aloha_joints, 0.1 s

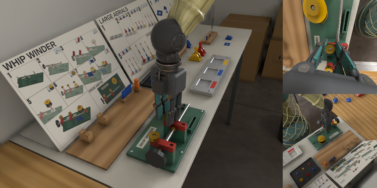R joints 129 -7 32 92 150 43 157, 734 120 98, 0 1 -100, -95 31 0, 26. Torso joints 575. Camera 557 653 537, 36 -75 -55, -91 -40 -5
[2.244, -0.130, 0.555, 1.610, 2.621, 0.743, 2.744, 0.23, 0.575]

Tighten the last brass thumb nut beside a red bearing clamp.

[2.245, -0.133, 0.551, 1.612, 2.626, 0.740, 2.758, 0.33, 0.575]
